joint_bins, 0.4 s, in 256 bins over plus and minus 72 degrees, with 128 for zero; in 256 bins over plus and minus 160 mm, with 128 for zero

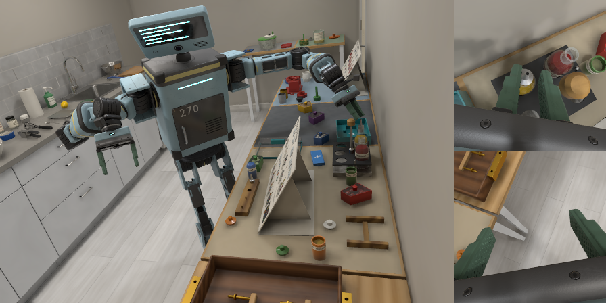R joints 83 70 -50 109 -117 87 42, 518 -438 1200, 63 -13 -77, -19 -98 1, 90. L joints 100 75 -92 93 -112 54 35, 559 523 1071, 62 12 -78, 17 -99 -1, 21. Torso joints 508. Base. Camera 1569 -469 1682, -83 32 -45, 43 88 -17

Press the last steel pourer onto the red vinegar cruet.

128 128 128 128 128 128 128 208 138 130 137 149 129 153 140 79 128 128 128 128
